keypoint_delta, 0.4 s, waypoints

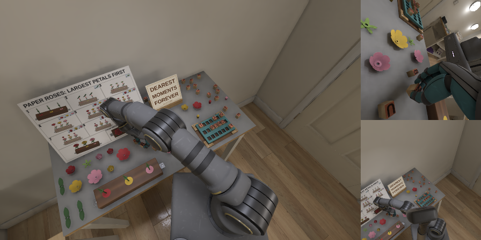R -168 689 316, -8 98 -19, 94 0 -35, 15, tips 13 25 105, 20 54 105, 5 52 106. Base. Head 1 57. Camera 738, 0 84 54, 100 0 0

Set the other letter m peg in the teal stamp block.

R565458540535501488509501518t501514496i499495498m500491496
